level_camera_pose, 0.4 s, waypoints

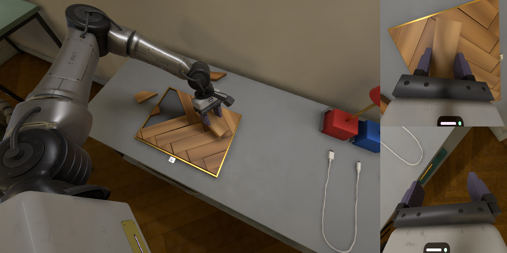R 427 486 -238, 43 88 21, 42 1 -91, 94. L 84 562 321, 31 86 -40, -79 0 -61, 48. Base. Head 56 63. Camera 652, 0 89 45, 100 0 0
R607622191543588521542501409094 L521641330531586460421500439048 B500500500 E500500

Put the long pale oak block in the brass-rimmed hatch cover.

R607621191544588521542500409094 L493641351521586453409500459038
